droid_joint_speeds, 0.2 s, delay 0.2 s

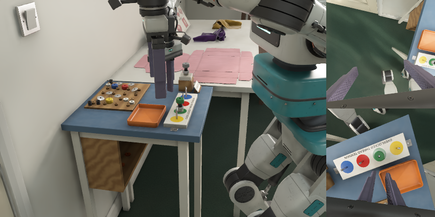R joints 117 37 -123 111 -74 69 115, 420 -166 91, 0 0 -100, 76 64 0, 26. L joints 118 33 -98 87 -67 98 -126, 480 166 258, 0 0 -100, 0 -100 0, 128. Torso joints 280. Base. Camera 544 917 561, -9 -89 -45, -99 12 -4

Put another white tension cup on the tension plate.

[-0.25, 0.03, 0.03, -0.79, 0.06, 0.08, -1.47, 0.80, 0.00, -0.01, 0.00, -0.01, 0.00, 0.00, 0.00, 0.00, 0.001, 0.000, 0.000, 0.00]
